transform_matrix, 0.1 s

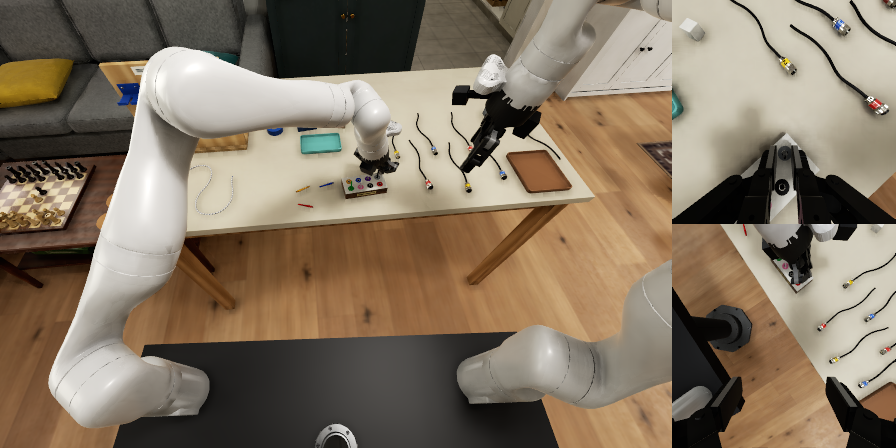R 451 -300 277, 10 13 -99, 87 -49 2, 85. L 610 -147 73, 37 -23 -90, -54 -84 0, 16. Camera 14 -2 693, 54 -2 -84, -3 -100 0
right matrix: 0.485 0.869 0.098 0.451 0.860 -0.494 0.129 -0.300 0.160 0.022 -0.987 0.277; gripper: 0.085
left matrix: 0.756 -0.541 0.369 0.610 -0.488 -0.841 -0.234 -0.147 0.437 -0.003 -0.899 0.073; gripper: 0.016

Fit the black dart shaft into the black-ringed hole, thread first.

left matrix: 0.755 -0.541 0.370 0.610 -0.483 -0.841 -0.242 -0.147 0.442 0.004 -0.897 0.059; gripper: 0.000
